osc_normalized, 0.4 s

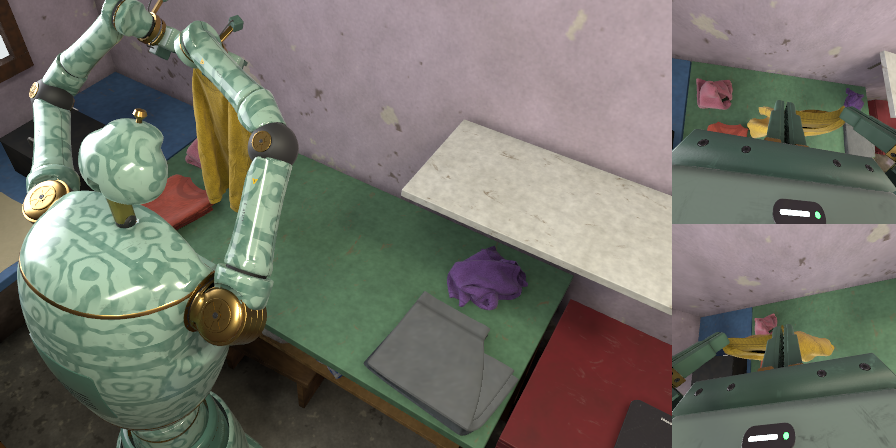R 542 134 521, 66 24 -71, 14 -97 -19, 3. L 544 248 520, 65 -27 -72, -20 -96 18, 3. Base. Camera -354 -761 1296, 57 39 -72, 56 -83 0

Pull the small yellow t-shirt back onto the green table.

[0.000, 0.002, 0.000, 0.000, 0.000, 0.000, 0.90, 0.000, 0.003, 0.000, 0.000, 0.000, 0.000, 0.91, 0.008, -0.132, -0.009]
